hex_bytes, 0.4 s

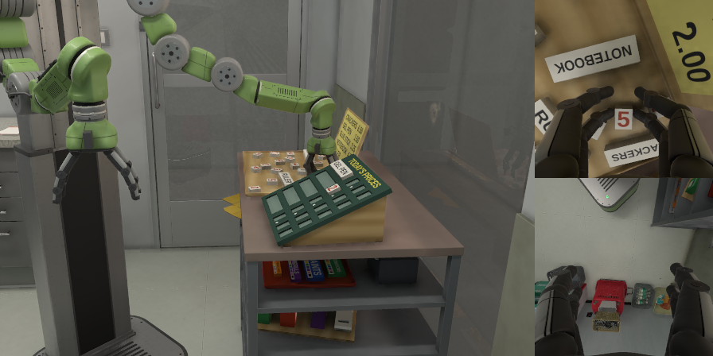R -334 353 949, 0 100 0, 99 0 16, 126, tips 18 -74 147, 18 74 147, -18 74 147, -18 -74 147. L 188 539 1628, 7 98 18, 91 0 -41, 28, tips 18 22 146, 18 -22 146, -18 -21 146, -18 22 146. Base. Camera 565, 0 32 95, 100 -1 0

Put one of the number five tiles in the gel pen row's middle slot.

8008008008008008000008008008008008008008008008008008008008197F6771800800800FFF8006977518009EC6EA8009E66EE8006146ED800800800
